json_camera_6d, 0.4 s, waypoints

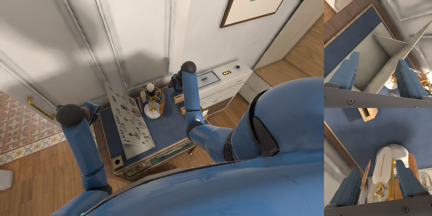R 63 -112 861, -32 39 86, 20 92 -34, 60. L -322 25 647, -13 1 99, 43 -90 6, 64. Base. Camera 1757, 0 -54 -84
{"right": {"position": [0.063, -0.112, 0.861], "rotation": [0.924, -0.062, 0.376, 0.201, 0.918, -0.342], "gripper": 0.060}, "left": {"position": [-0.322, 0.025, 0.647], "rotation": [-0.892, -0.438, -0.111, 0.433, -0.899, 0.061], "gripper": 0.064}, "base": [0.000, 0.000, 0.000]}

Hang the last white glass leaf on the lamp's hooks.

{"right": {"position": [0.165, -0.066, 0.841], "rotation": [0.961, 0.276, 0.027, -0.262, 0.934, -0.244], "gripper": 0.060}, "left": {"position": [-0.321, 0.025, 0.647], "rotation": [-0.892, -0.438, -0.112, 0.433, -0.899, 0.061], "gripper": 0.064}, "base": [0.000, 0.000, 0.000]}
